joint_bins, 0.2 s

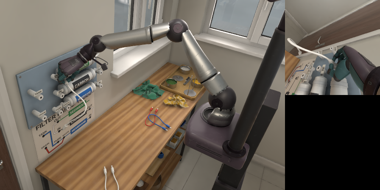R joints 6 51 41 65 12 34 -90, 705 290 499, 45 13 -88, 5 98 18, 2, tips 20 34 106, 18 56 108, 6 45 63, -10 43 55, -22 42 50. Torso joints 900. Camera -39 939 1108, 38 -73 -57, -85 -51 9

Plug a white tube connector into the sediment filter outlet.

128 128 128 128 128 128 128 0 128 128 128 128 128 128 128 128 128 128 128 128 128 128 128 128
